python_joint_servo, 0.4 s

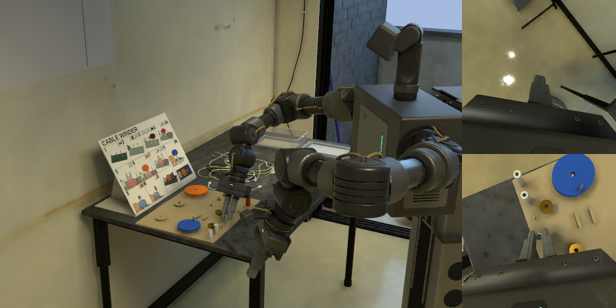R joints 61 63 -81 108 -52 -13 -104, 495 -341 42, 29 32 -90, 75 -66 0, 13. L joints 104 47 -105 129 -76 -20 -9, 507 291 202, 42 0 -91, 0 -100 0, 0. Torso joints 711. Base. Camera 699 1454 925, -11 -93 -34, -99 12 0
right.servo_j([1.062, 1.104, -1.410, 1.883, -0.899, -0.226, -1.810])
right.gripper.move(0.013)
left.servo_j([1.813, 0.815, -1.837, 2.249, -1.335, -0.354, -0.161])
left.gripper.move(0.000)
torso.move(0.711)
base.move(0.000, 0.000, 0.000)

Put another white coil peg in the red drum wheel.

right.servo_j([1.075, 1.109, -1.405, 1.895, -0.916, -0.222, -1.797])
right.gripper.move(0.000)
